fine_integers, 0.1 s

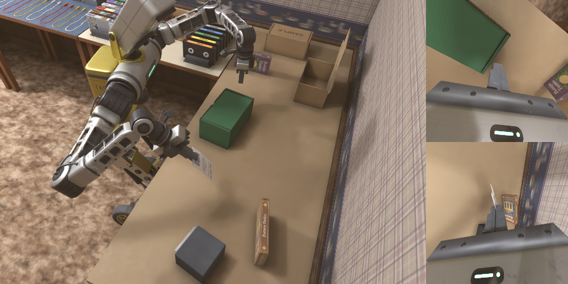R 365 -354 232, 67 15 -73, 72 15 68, 0. L 458 146 181, 1 0 -100, -6 100 0, 0. Base. Camera 512 -953 1009, -9 65 -75, 98 19 4
36527,-35420,23250,16105,19911,7877,11,45796,14578,18082,-897,31347,73,0,0,0,0

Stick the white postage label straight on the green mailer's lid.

36537,-29615,23344,14264,21729,8719,12,46395,15386,18082,1019,31341,67,0,-3,4,-3
